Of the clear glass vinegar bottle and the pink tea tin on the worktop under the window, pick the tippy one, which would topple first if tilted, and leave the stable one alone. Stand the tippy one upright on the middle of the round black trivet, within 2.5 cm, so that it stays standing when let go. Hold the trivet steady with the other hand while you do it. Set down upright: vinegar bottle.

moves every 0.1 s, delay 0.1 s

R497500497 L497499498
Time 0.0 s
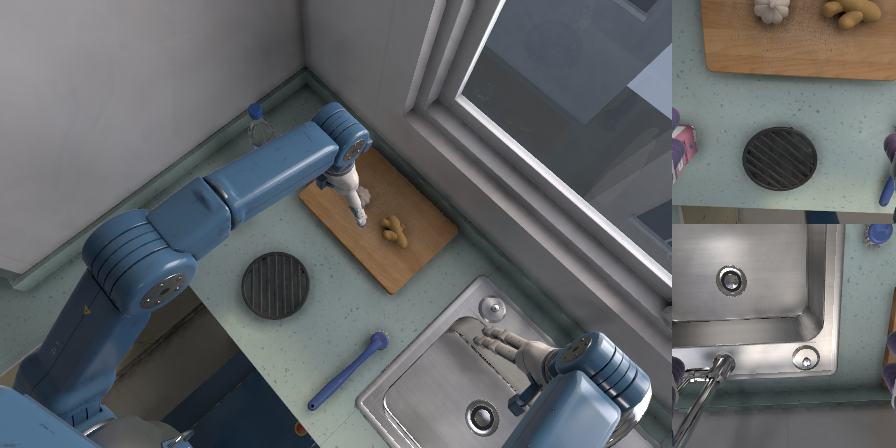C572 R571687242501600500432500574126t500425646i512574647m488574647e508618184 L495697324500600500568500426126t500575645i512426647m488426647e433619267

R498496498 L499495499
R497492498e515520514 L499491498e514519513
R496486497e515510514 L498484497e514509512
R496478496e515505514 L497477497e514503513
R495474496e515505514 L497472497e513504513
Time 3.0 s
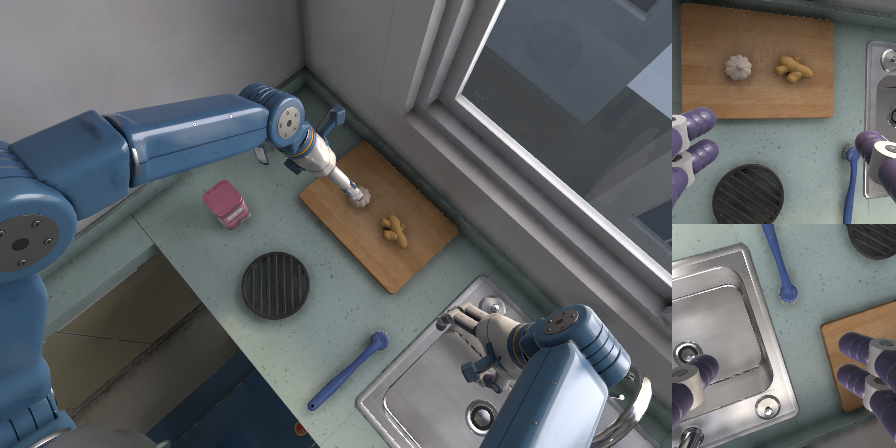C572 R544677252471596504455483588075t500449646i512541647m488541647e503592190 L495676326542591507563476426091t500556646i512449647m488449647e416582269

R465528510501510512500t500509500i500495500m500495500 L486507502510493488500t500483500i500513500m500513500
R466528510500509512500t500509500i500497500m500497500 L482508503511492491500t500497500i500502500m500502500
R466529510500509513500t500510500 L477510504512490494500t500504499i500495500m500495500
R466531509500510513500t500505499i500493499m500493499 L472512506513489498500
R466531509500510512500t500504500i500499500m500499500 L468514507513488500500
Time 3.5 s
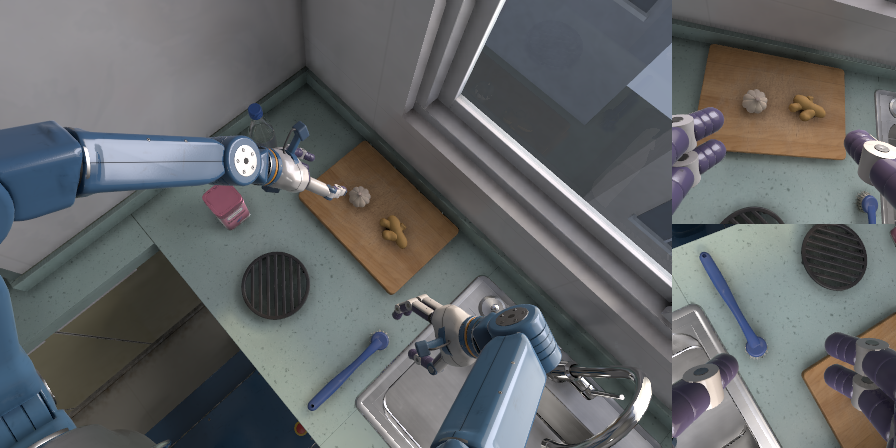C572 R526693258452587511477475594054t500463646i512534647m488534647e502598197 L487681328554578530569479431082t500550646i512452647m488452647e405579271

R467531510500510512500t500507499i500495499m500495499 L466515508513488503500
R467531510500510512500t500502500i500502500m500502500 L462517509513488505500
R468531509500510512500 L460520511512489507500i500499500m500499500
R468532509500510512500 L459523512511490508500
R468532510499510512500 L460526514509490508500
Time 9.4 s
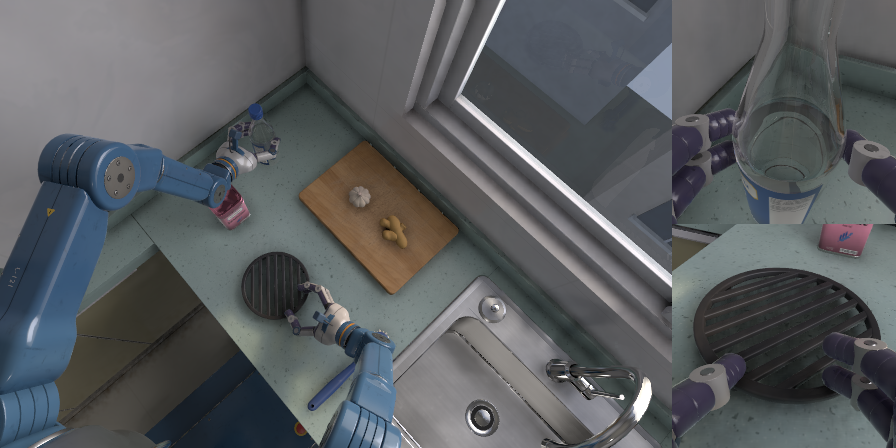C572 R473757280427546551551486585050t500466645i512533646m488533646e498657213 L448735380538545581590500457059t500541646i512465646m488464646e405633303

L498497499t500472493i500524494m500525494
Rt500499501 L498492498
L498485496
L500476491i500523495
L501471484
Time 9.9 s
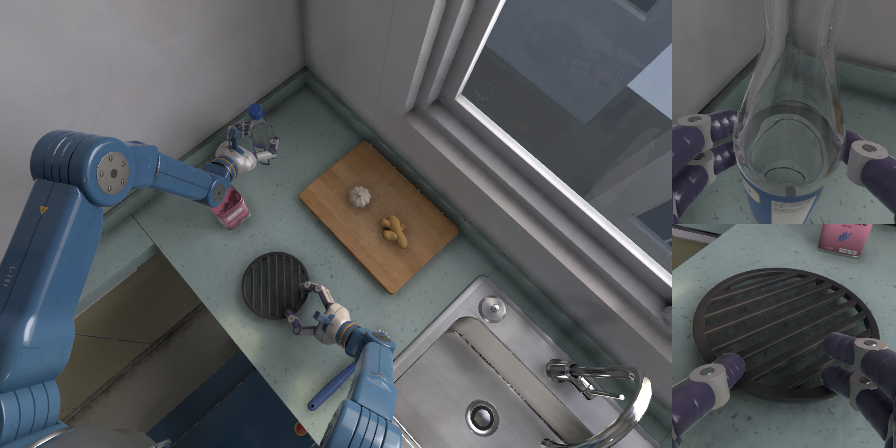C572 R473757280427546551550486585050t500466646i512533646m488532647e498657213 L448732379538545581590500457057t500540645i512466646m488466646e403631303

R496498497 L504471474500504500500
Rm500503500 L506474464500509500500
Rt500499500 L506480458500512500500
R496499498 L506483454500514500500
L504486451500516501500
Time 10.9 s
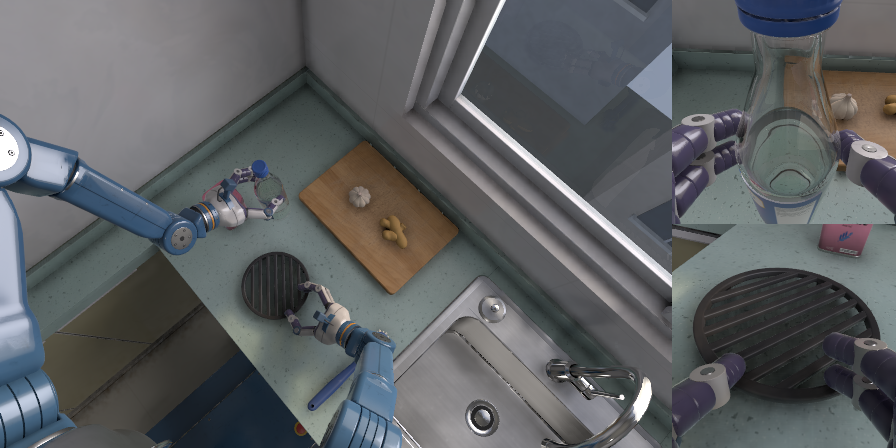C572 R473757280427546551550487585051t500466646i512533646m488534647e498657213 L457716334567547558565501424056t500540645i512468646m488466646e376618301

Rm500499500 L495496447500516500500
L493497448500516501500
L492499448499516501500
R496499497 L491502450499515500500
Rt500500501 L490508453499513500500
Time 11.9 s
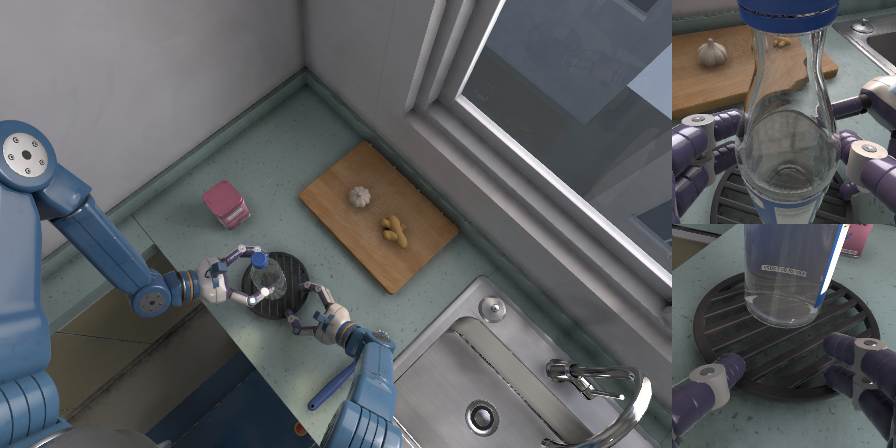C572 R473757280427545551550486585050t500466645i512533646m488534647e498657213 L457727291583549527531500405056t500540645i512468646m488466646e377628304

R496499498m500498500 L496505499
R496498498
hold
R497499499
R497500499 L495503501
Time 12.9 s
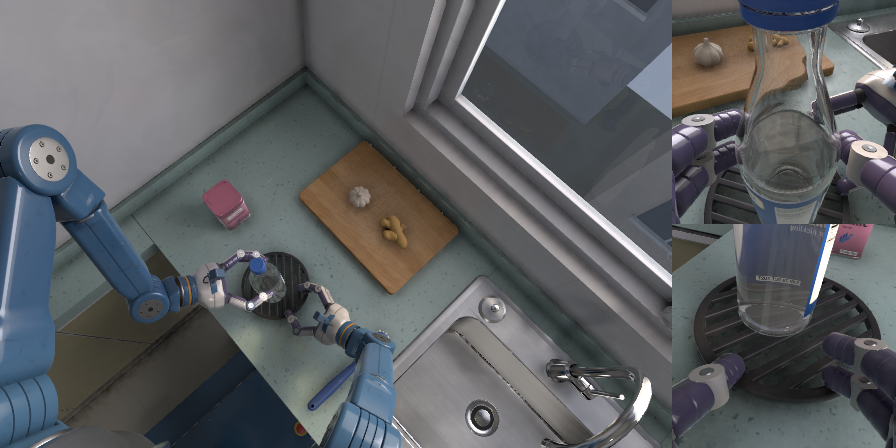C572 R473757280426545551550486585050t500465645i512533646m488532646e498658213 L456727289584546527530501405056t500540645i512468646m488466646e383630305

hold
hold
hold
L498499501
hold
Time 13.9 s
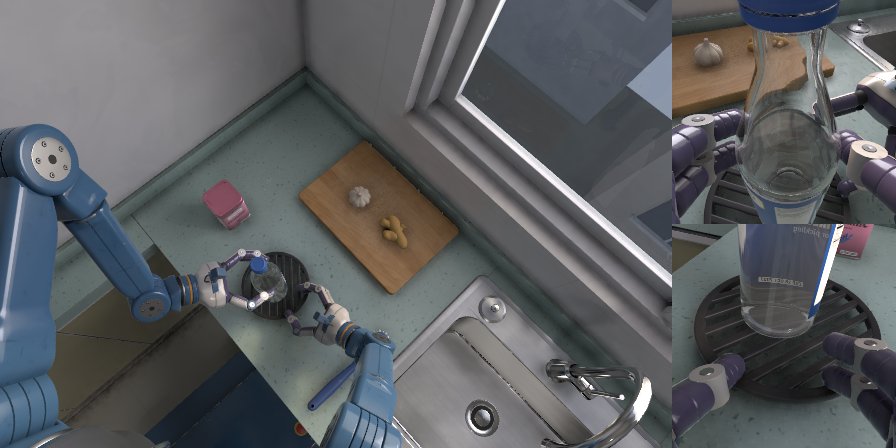C572 R473757280426545551551486585050t500466645i512533646m488533646e498658213 L456727290584546527530501405056t500540645i512468646m488466646e384630305

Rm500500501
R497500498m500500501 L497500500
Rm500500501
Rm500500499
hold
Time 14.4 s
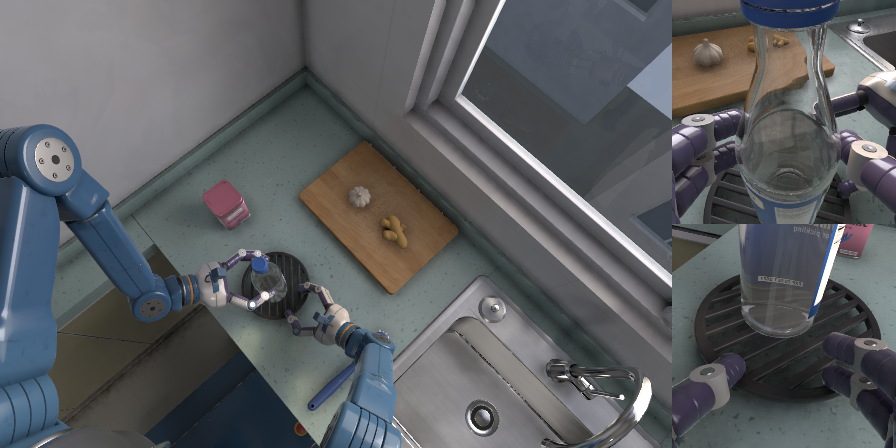C572 R473757279427545551551486585050t500466646i512533646m488533647e498658213 L457727290584546527530501405056t500540645i512468646m488466646e385630305

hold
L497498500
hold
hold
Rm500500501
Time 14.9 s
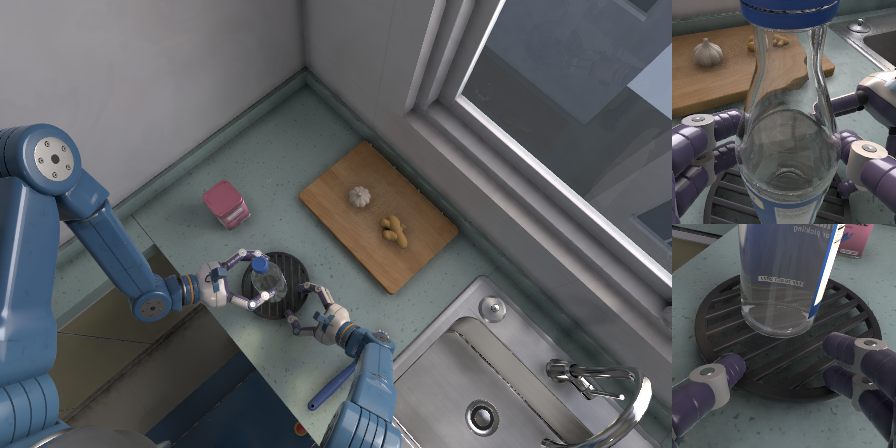C572 R473757280427545551551487585050t500466646i512533646m488533646e498658213 L457727290584547527530501405056t500540645i512468646m488466646e385630305

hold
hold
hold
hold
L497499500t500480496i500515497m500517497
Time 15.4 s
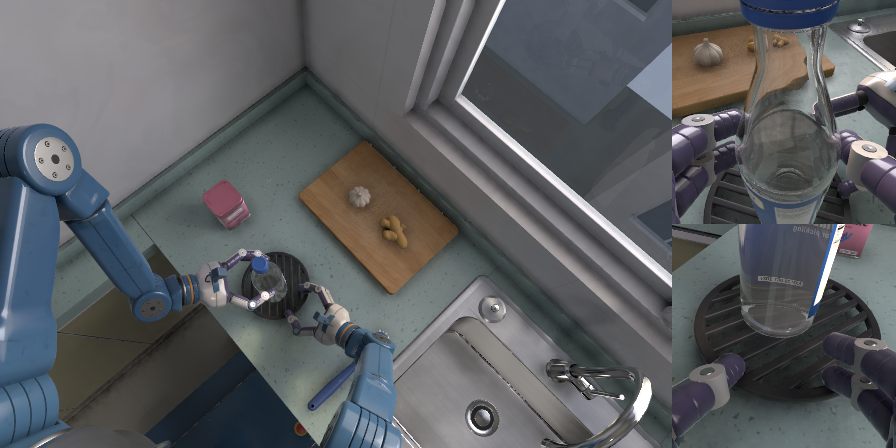C572 R473757280427545551551486585050t500466646i512533646m488533646e498658213 L457727290584547527530501405056t500540645i512468646m488466646e385630305

Rt500501500 Lt500494499i500504499m500505499
Lt500501500i500499500m500499500
Lt500503500i500497500m500497500
Lt500505500i500494500m500494500
Lt500515500i500479500m500481500
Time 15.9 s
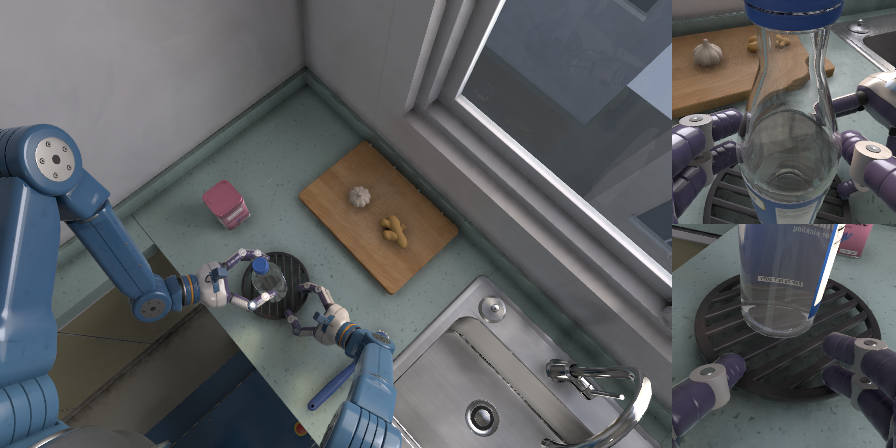C572 R473757279427545551551486585050t500466646i512533646m488533647e498658213 L457727290584546527530501405061t500543645i512466646m488464646e385629305

R497500499 Lt500516499i500482500m500484500
Li500487500m500489500
Lt500501500
Rm500501501 Lt500495501
L495500500
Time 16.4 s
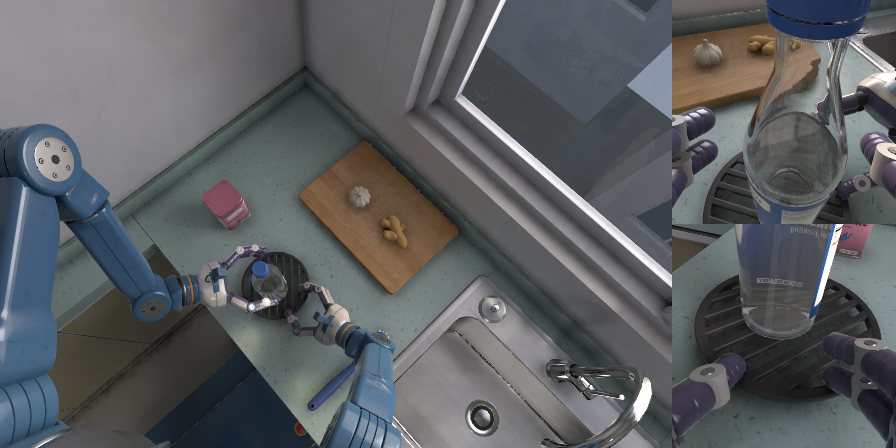C572 R473757279427545551551486585050t500466646i512533646m488533647e498658213 L457727290584546527530501405092t500558645i512448647m488448647e385629305

L488501498
L480502497
L472502495500500499500
R497499498 L466501492501500497500
R500493496 L459502489503500492500
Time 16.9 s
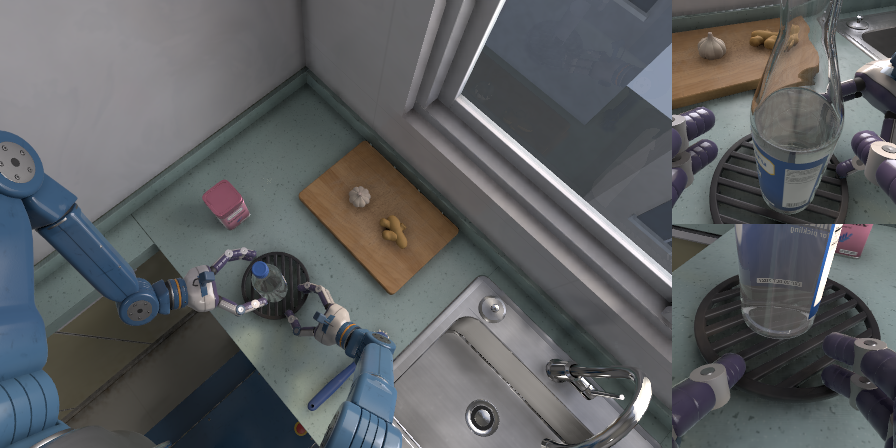C572 R473757279427545551551486585050t500466646i512533646m488532647e498658213 L449728288585545528531501405088t500553646i512448647m488448647e369635303

R504487493m500502500 L456504488504500488500
R511480489m500500499 L459506489503500489500
R518476485t500499500 L466505490502501490500
R522477483 L476504492502501492500
R522480484 L484503495502501494500
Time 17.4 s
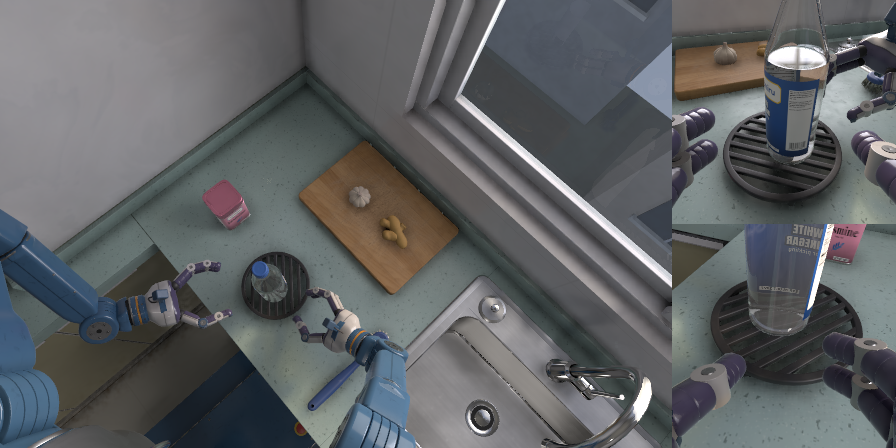C572 R480749275427546551551486585050t500466646i512533646m488533647e501649213 L431732282591528530531501405088t500553646i512448647m488448647e345648294

R516485486 L492501498
R510489489
R504493493
hold
L498498500
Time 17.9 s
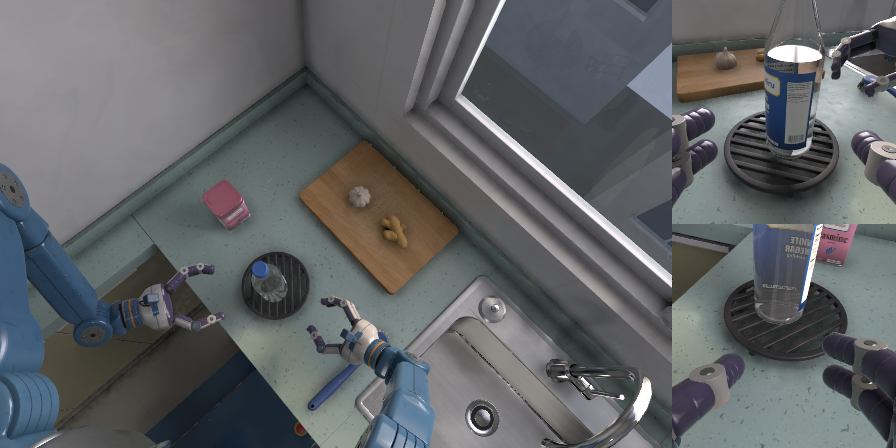C572 R487744269427546551551486585050t500466646i512533646m488533646e507643210 L428733281592524530531502405088t500553646i512448647m488448647e355651299

hold
R497498499
hold
hold
L497498498
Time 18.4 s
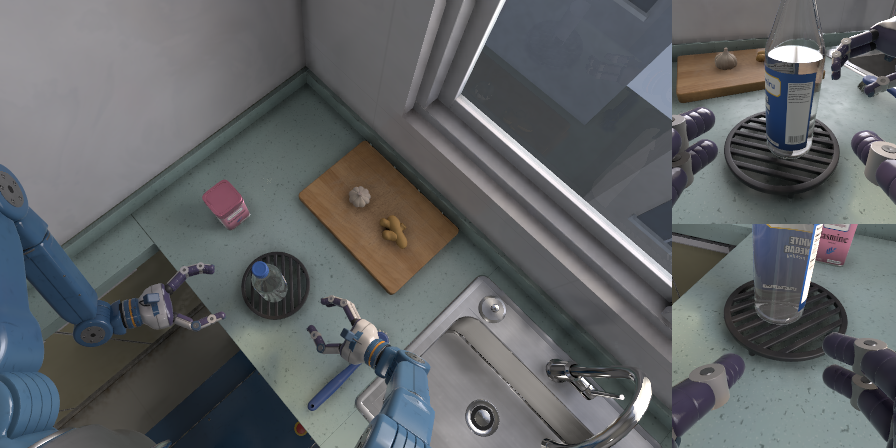C572 R487744270427546551550486585050t500466646i512533646m488533646e507643210 L428733281592524530531502405088t500553646i512448647m488448647e354650299

R497498499
hold
hold
R497498498
hold
hold
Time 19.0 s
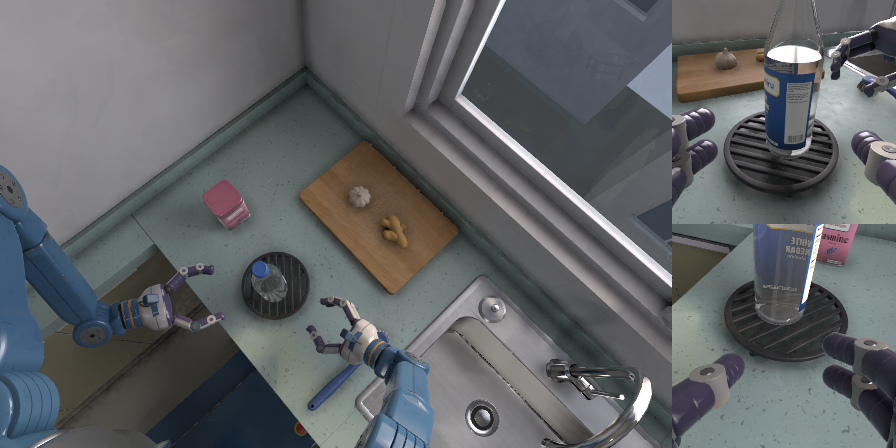C572 R487744270427546551551486585050t500466646i512533646m488533646e507643210 L428733281592524530531502405088t500553646i512448647m488448647e354651299

hold
hold
hold
hold
hold
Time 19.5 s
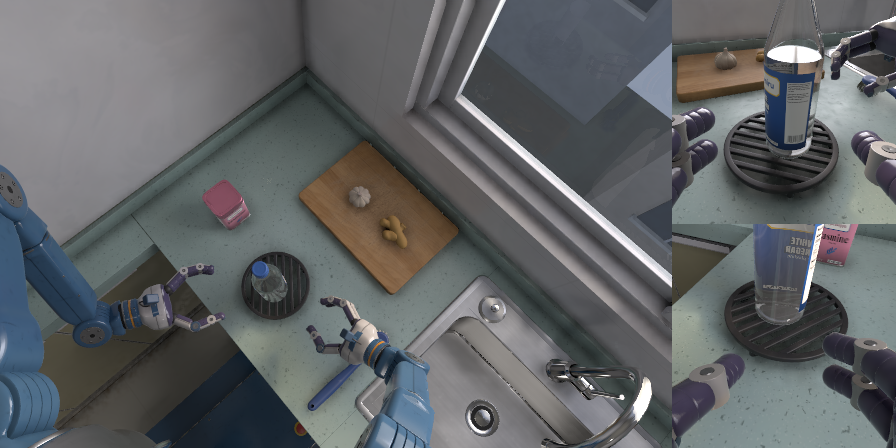C572 R487744270427546551550486585050t500466646i512533646m488533646e507643210 L428733281592524530531502405088t500553646i512448647m488448647e354651299

hold
hold
hold
hold
hold
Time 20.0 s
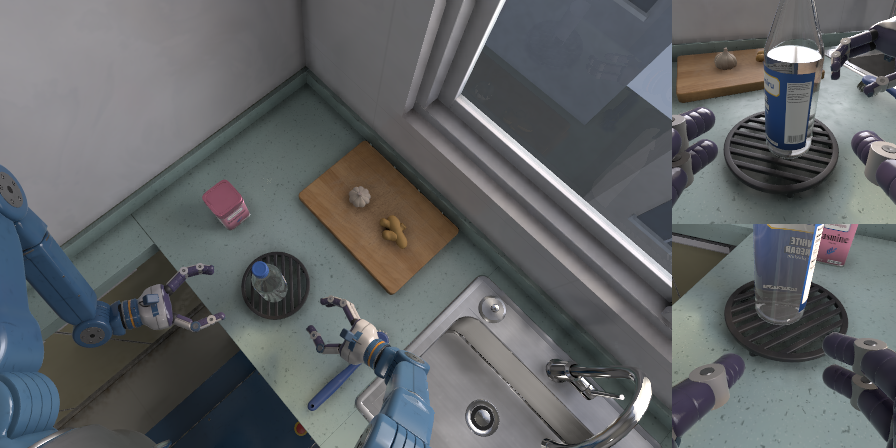C572 R487744270427546551550486585050t500466646i512533646m488533646e507643210 L428733281592524530531502405088t500553646i512448647m488448647e354651299

done
